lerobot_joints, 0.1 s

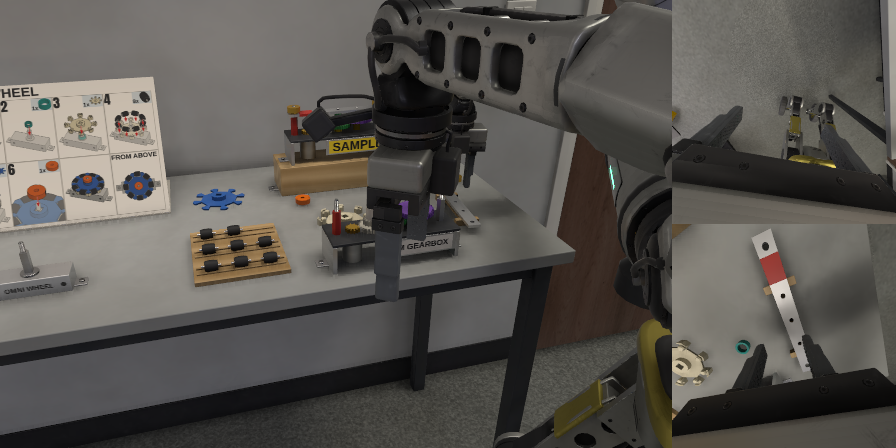R joints 96 84 -94 115 -88 91 -81, 360 -384 77, 0 0 -100, -93 -38 0, 50. L joints -11 129 37 119 134 -88 45, 317 251 257, 0 0 -100, 0 -100 0, 110. Torso joints 368. Base. Camera 214 725 542, 31 -83 -46, -94 -34 0
{"right_j1.pos": 95.8, "right_j2.pos": 83.6, "right_j3.pos": -93.5, "right_j4.pos": 114.7, "right_j5.pos": -88.3, "right_j6.pos": 91.5, "right_j7.pos": -81.1, "right_grip.pos": 46, "left_j1.pos": -11.3, "left_j2.pos": 129.1, "left_j3.pos": 37.2, "left_j4.pos": 119.1, "left_j5.pos": 133.5, "left_j6.pos": -88.0, "left_j7.pos": 45.4, "left_grip.pos": 100, "t1.pos": 368.2, "forward.pos": 0.0, "left.pos": 0.0, "turn_left.pos": 0.0}

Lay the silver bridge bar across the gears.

{"right_j1.pos": 92.9, "right_j2.pos": 86.1, "right_j3.pos": -95.0, "right_j4.pos": 112.7, "right_j5.pos": -90.6, "right_j6.pos": 88.1, "right_j7.pos": -92.1, "right_grip.pos": 46, "left_j1.pos": -11.3, "left_j2.pos": 129.1, "left_j3.pos": 37.2, "left_j4.pos": 119.1, "left_j5.pos": 133.5, "left_j6.pos": -88.0, "left_j7.pos": 45.4, "left_grip.pos": 100, "t1.pos": 368.2, "forward.pos": 0.1, "left.pos": 0.0, "turn_left.pos": 0.0}
